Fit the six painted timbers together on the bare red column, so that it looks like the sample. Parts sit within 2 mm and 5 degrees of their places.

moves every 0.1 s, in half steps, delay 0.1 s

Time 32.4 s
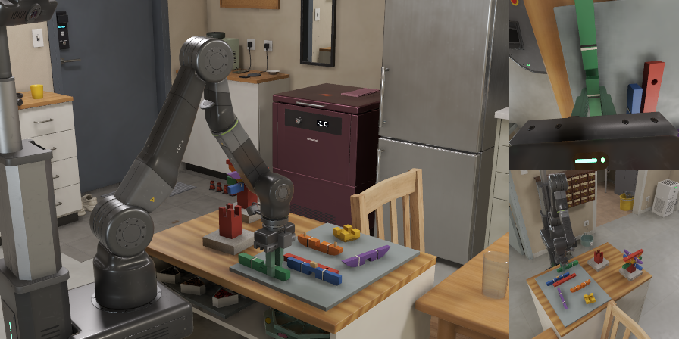C517 R512684633500600500568500573019e472542627

R498488499
R497466503
R493440512501498498500
R485420526
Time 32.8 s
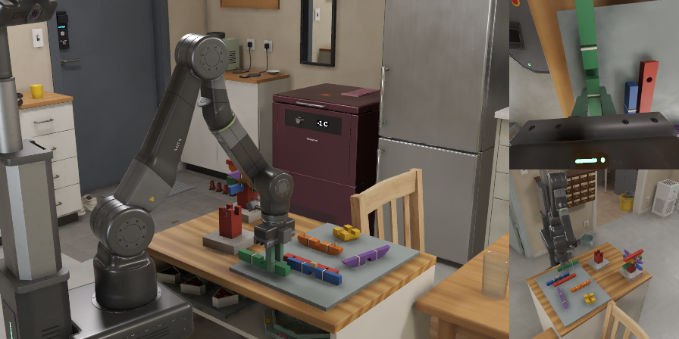C517 R512679634500600500568500573019e469541625

R477412545500498500500
R472416562499496502500
R467426575499494502500
R463438584500494500500
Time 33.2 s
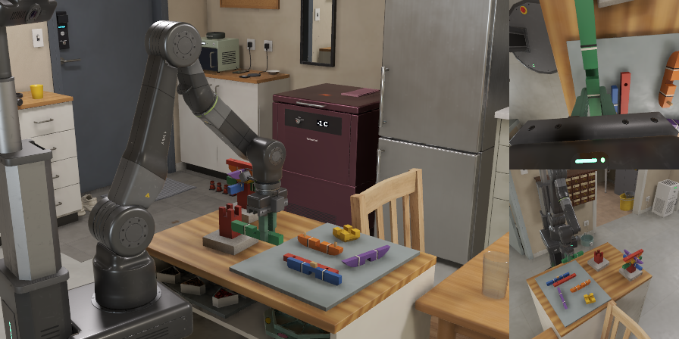C517 R506659647500600499566500575019e451532620

R459452589502494501500
R458462593502494501500
R458474597
R457484599502494501500
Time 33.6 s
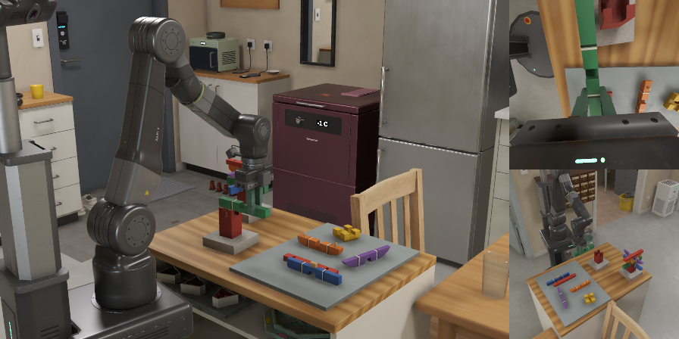C517 R498651665500600499563500578019e445531621

R458498591502494501500
R463512580500496500500
R474522558500496500500
R486528533
